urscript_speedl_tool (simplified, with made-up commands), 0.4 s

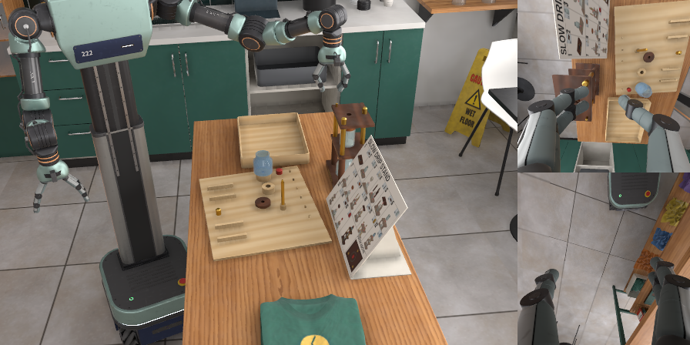R -649 993 1379, 0 100 0, 91 0 41, 126, tips 0 -75 146, 12 74 147, -12 74 147. L 212 794 1710, 1 100 -1, -100 1 -7, 42, tips 0 30 146, 12 -29 146, -12 -29 146. Base. Camera 1230, -2 55 83, 100 4 0

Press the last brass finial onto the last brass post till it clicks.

right: speedl(in_tool([-0.007, 0.003, 0.002, 0.00, 0.00, 0.00]), a=5)
right: rq_move(0)
right: set_thumb([0.000, 0.000, 0.000])
right: set_index([0.000, 0.000, 0.000])
right: set_middle([0.000, 0.000, 0.000])
left: speedl(in_tool([0.012, 0.020, 0.021, 0.00, 0.00, 0.00]), a=5)
left: rq_move(170)
left: set_thumb([0.000, 0.000, 0.000])
left: set_index([0.000, 0.000, 0.000])
left: set_middle([0.000, 0.000, 0.000])
set_base([0.000, 0.000, 0.000])
